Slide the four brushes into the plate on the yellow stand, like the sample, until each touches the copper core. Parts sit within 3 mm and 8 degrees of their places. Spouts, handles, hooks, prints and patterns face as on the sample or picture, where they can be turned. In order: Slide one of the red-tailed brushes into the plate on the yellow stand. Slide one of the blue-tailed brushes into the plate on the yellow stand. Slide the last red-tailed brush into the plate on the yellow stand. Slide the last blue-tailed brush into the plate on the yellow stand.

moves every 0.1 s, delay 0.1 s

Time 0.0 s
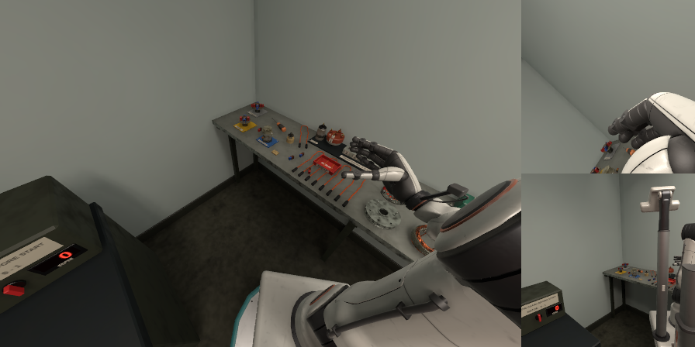C547 R578599359412506548547488588136t521485675i530648677m506649678r482650673l460647646e553536260

hold
Ri499500500m500498500
Ri497500500m500473498r500485502l500497502
Ri494500500m501437479r501441491l502469509
Ri493500499m502424446r502417458l509424494
Rm503446440r503431425l510415454
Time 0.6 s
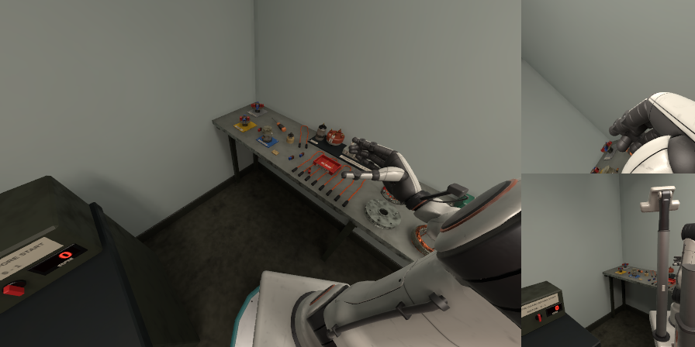C547 R578599359412506548547488588126t521485675i527648677m506615673r482625674l461637651e553536260

Rm502479458r502470436l506447436
Rl501487453
Rm500499491r501500492l500502479
Ri500501500m500500494r501500497
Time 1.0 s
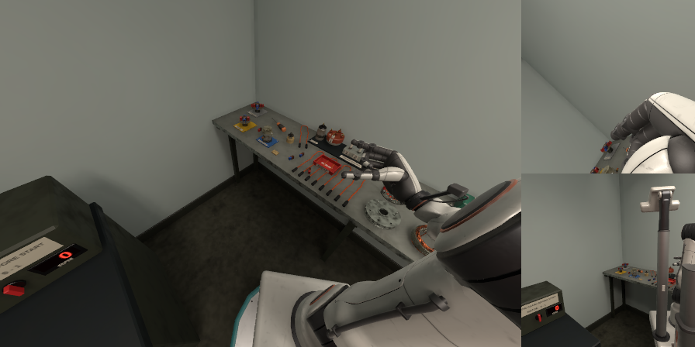C547 R578599359412507548547488588097t521484675i522643678m509562612r485557597l469554593e553536260

R500504501498499500500t500506501i500496500l501501495
R500510503494498500500t500511501i500490500
R499514507488497498500t500513501i500488500
R499515511481496494500t500513500i500489500
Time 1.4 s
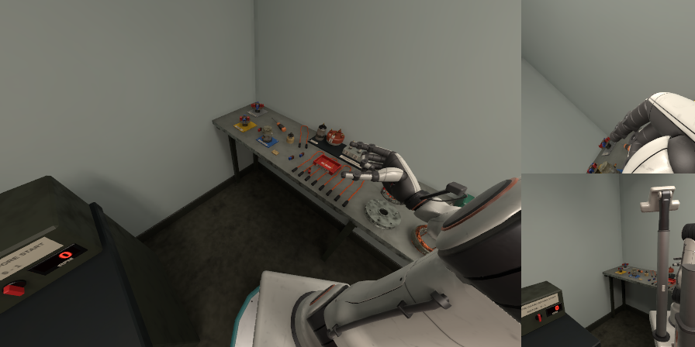C547 R578601360412508546546492589088t522491676i522637678m509562606r486557594l470556585e554536261

R499513514477496490500t500512500i500488500
R499511516477498486500t500512500i500488500
R499509516478502484500t500513500i500489500
R498507516479505484500t500512500i500489500
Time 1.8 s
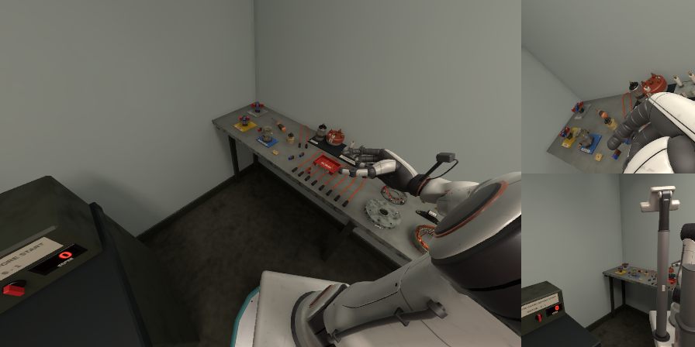C547 R577609365412532534541515590064t522507677i522621678m509562606r486557594l470556585e550536259

R497507516482508484500t500511500i500488500
R497507517484510483500t500510500i500488500
R496507517487511484500t500510500i500488500
R495507517491513486500t500510500i500495500
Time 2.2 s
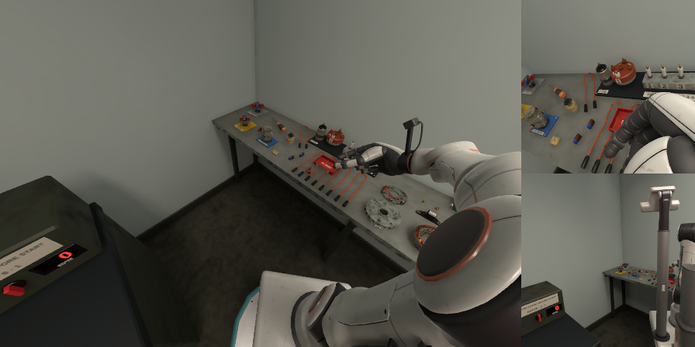C547 R577615372425560529554530579042t522521677i522607678m509562606r486557594l470556584e543535254

R495509517494514487500t500510500i499494500
R495510516497514489500t500501500i500495499
R494511517500513491500t501509498i501484497m500500497r500501497l500500498
R494511516501513493500t500503500i500499500m500499500r499500500l501500500
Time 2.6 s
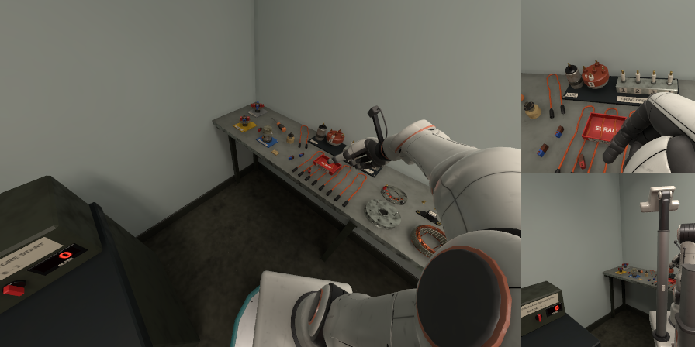C547 R576619381443575535573526563027t522532677i522598678m509562606r486557594l470556584e541536248

R493513516502513496500t500507499i500496499m500500499r500500499l501500500
R494513516503512498500t500513497i501490497m500500496r500501496l500500497
R494515515503511501500t499499501i499504501m500500501r500500501l500500501
R493515515502511503500
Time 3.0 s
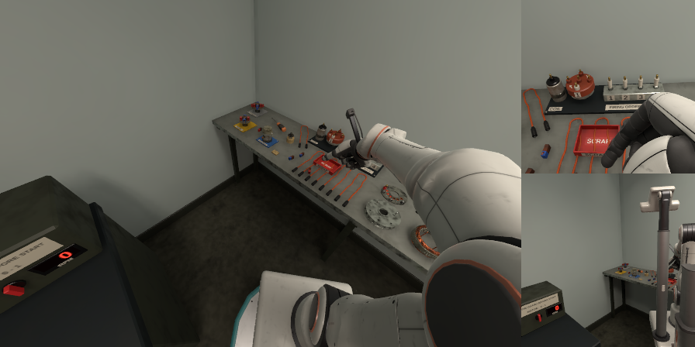C547 R574624388455577545584520551018t522538676i522592677m509562604r486557593l470556584e542536249

R493516515500511504500r500500503
R493516515498512505500r500500501
R492517515494514505500
R491518514491517504500
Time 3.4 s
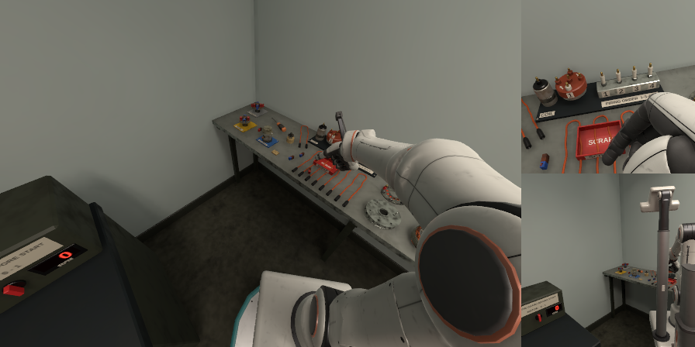C547 R571631396460575553591525535022t521536677i522597678m509562606r486557594l470556585e545535256

R491518513490519500500
R490518512489520496500
R489519511489522492500
R489521509491522489500
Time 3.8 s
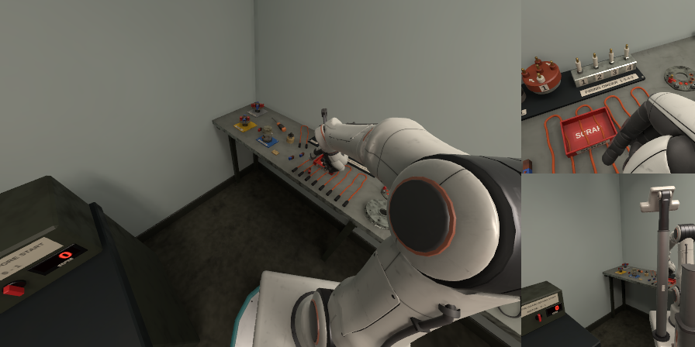C547 R568639401470581551595529509022t521536677i522597678m509562606r486557594l470556585e546537270

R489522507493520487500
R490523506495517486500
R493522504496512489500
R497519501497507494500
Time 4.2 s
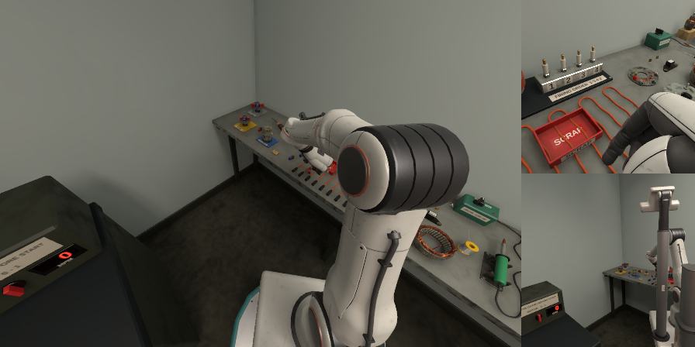C547 R564650405503590544596509473022t521536677i522597678m509562606r486557594l470556585e540543291

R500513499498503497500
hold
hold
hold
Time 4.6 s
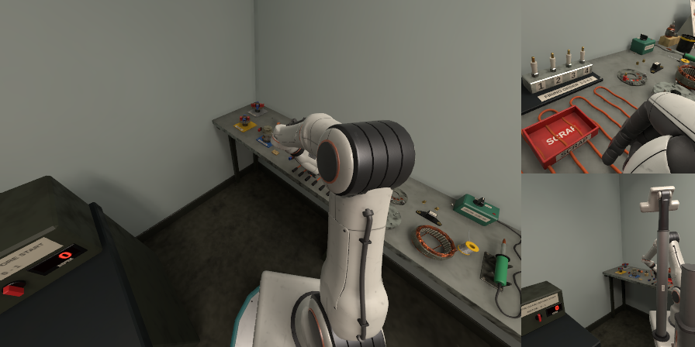C547 R564656405512591540594502467022t521536677i522597678m509562606r486557594l470556585e538547298

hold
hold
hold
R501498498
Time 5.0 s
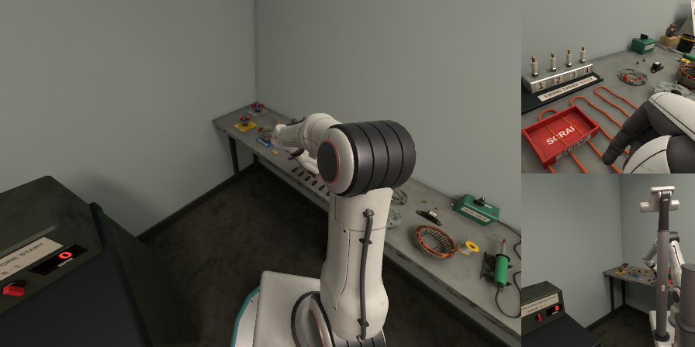C547 R564656405512591540594502467022t521536677i522597678m509562606r486557594l470556585e538547298

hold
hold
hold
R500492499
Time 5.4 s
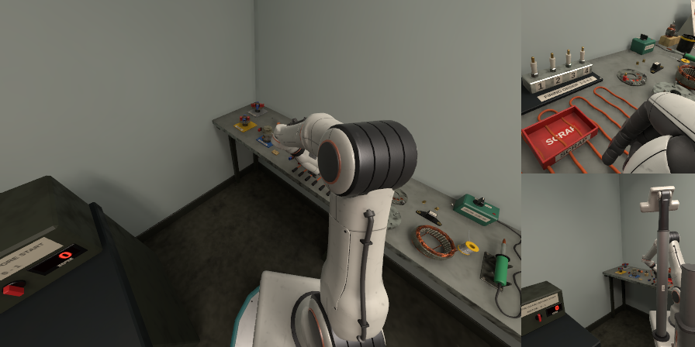C547 R564655405512591540594502467022t521536677i522597678m509562606r486557594l470556585e538547298

R498484502500501501500
R492476510501500504500
R486476520501500506500
R480488527500501503500
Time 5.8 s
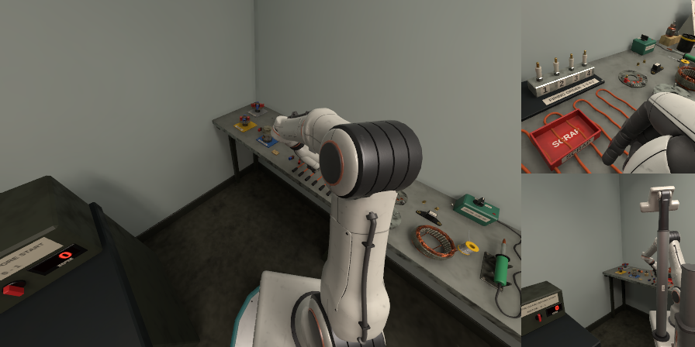C547 R561648408509591541594506467022t521536677i522597678m509562606r486557594l470556585e538546296

R476504531500501499500
R479520525500501496500
R487527515501501496500
R494524506501501497500
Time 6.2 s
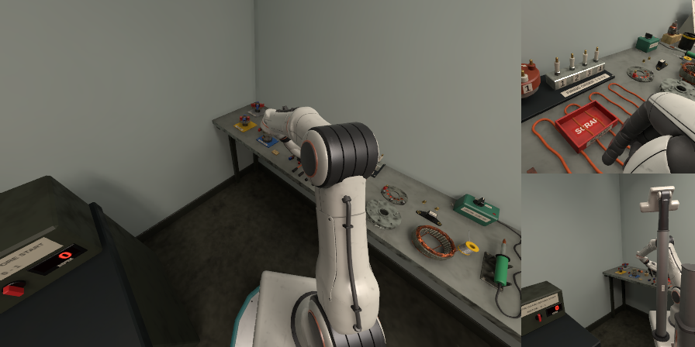C547 R552652419511591540593504464022t521536677i522597678m509562606r486557594l470556585e534553307

R499515501
R501507499
hold
hold
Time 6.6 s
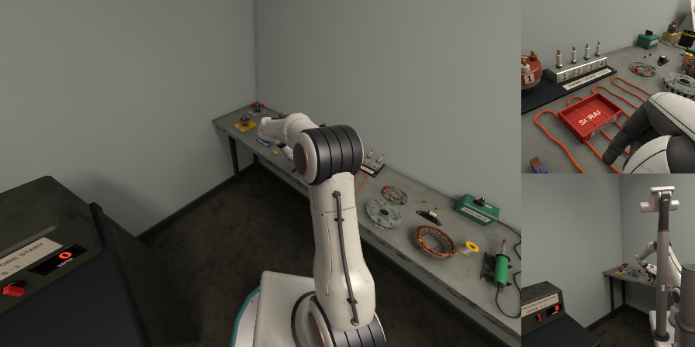C547 R551658421514591540593502464022t521536677i522597678m509562606r486557594l470556585e532557312

hold
R503502503
R505506508
R507511512500499501500
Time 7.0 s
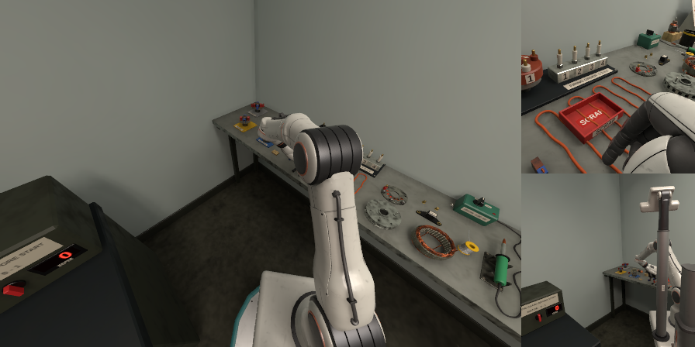C547 R552659422513591540593502464022t521536677i522597678m509562606r486557594l470556585e532558312

R508514513
R506515510
R503514507
R502510504
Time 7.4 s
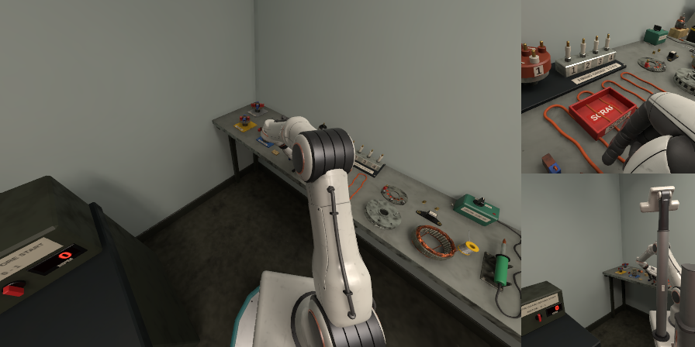C547 R554665427512591540593503464022t521536677i522597678m509562606r486557594l470556585e532562317

R502506501
R501502499
hold
hold
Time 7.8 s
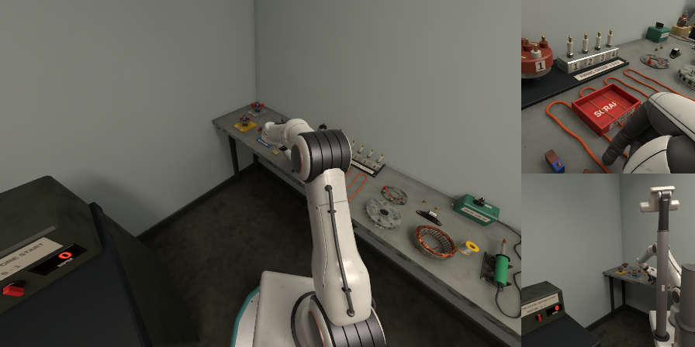C547 R555668428512591540593503465022t521536677i522597678m509562606r486557594l470556585e532564319

hold
R501500499
R501501499
R501502499
R500502499
R500502499
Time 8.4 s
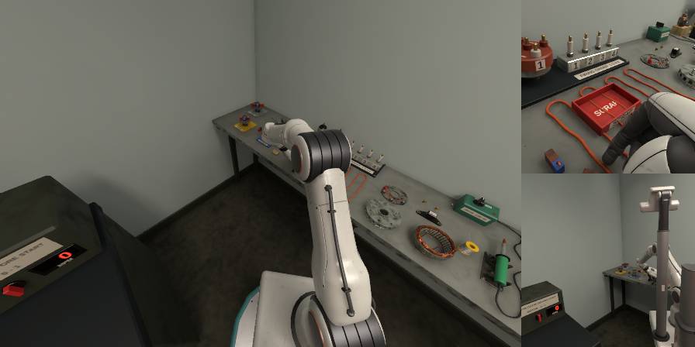C547 R555669428512591540593503465022t521536677i522597678m509562606r486557594l470556585e532564319

R501502499
R501502499
R500499499
hold
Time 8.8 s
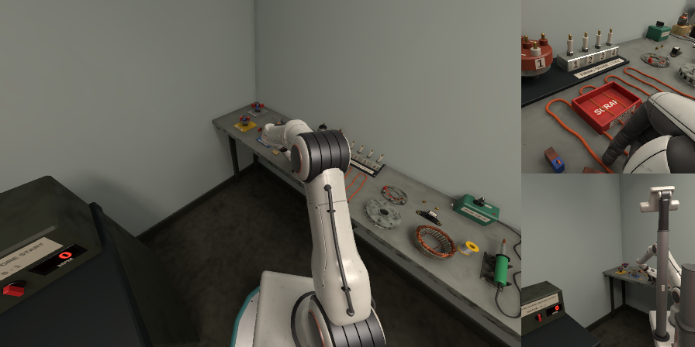C547 R555670428512591540593503465022t521536677i522596678m509562606r486557594l470556585e532565320

hold
R501499499
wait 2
R501498499t500506500i499496500
R502497499t501507500i500494500
Rt500507500i500494500
Rt500506500i500493500
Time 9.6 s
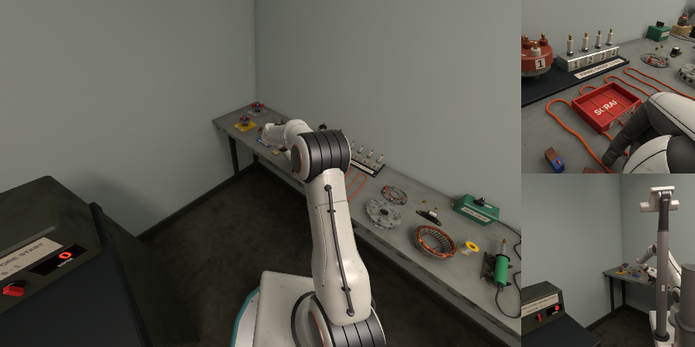C547 R555669428512591540593503465016t521540677i521594678m509561606r486557594l470556585e532565319

Rt500505500i501494500
Rt500505500i501493500
Rt500506500i501493500
Rt500506500i500494500
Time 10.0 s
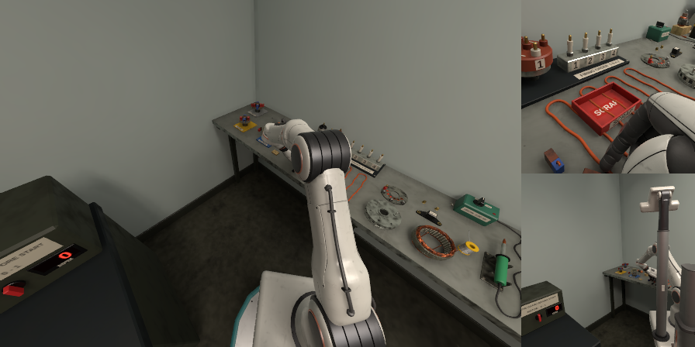C547 R555669428512591540593503465005t522547677i522586679m509561606r486557594l470556585e532565319

Rt500506500i501493500
Rt500502499i500497499
Rt501509497i502490497m500500498r500500498l500500498
Rt501516494i502484494m500499495r500500496l501500496
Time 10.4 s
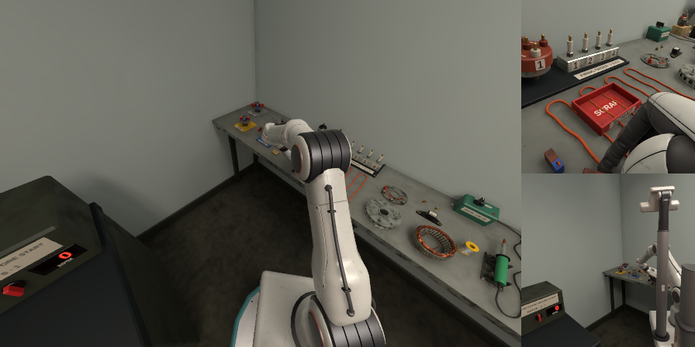C547 R555669428512591540593503465000t521551678i523581679m509561606r486557594l470556585e532564319

Rt502520493i503481492r500500496
Rm500500495r500500496l501501496
Rt502519494i504480493m500500495r500500496l501501496
R501492499r500500496
